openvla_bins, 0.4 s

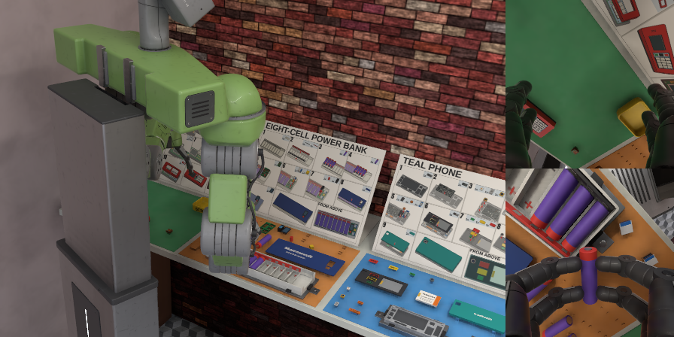R -42 216 1784, -2 89 45, -97 9 -21, 12, tips 18 -15 130, 18 14 130, -18 14 130, -18 -14 130. L -277 6 2027, -4 90 44, 96 -10 27, 126, tips 18 74 147, 18 -74 147, -18 -74 147, -18 74 147. Base. Camera 1029, 4 -89 -45

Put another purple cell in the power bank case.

134 130 122 134 77 100 0 128 128 128 128 128 128 128 128 128 128 128 128 128 128 128 128 128 128 255 128 128 128 128 128 128 128 128 128 128 128 128 128 128 128
